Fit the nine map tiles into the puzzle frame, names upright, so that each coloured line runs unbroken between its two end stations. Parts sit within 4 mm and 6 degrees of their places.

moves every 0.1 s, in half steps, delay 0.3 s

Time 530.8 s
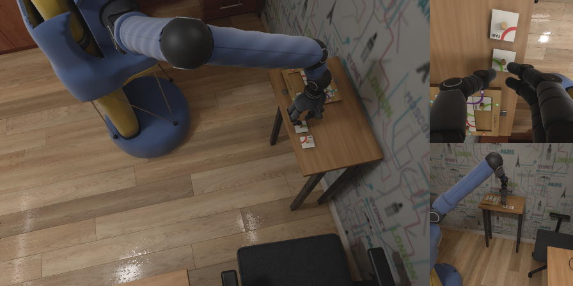C566 R570791403500600500402500479017t500480676i515519678m485519678e474648380

hold
R497504500
R496510498
R496518498
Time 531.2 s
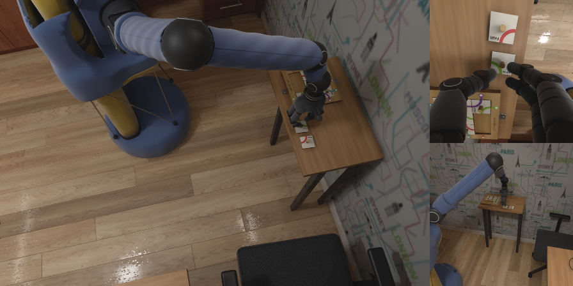C566 R570791403500600500402500479017t500480676i515519678m485519678e474648380

R497518500t500504500i500496500m500496500
R499516501t500505500i500495500
R499510501t500505500i500495500m500495500
R497506500t500505500i500495500m500495500
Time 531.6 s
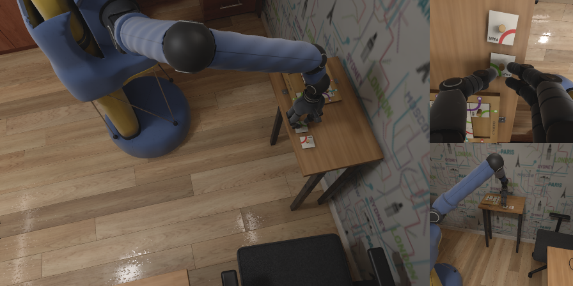C566 R570795403500600500402500479015t500481676i515518678m485518678e475650379

Rt500505500i500495500m500495500
Rt500499500i500499500m500495500
R499498501t500499500m500495500
Rt500502499i500497499m500500499
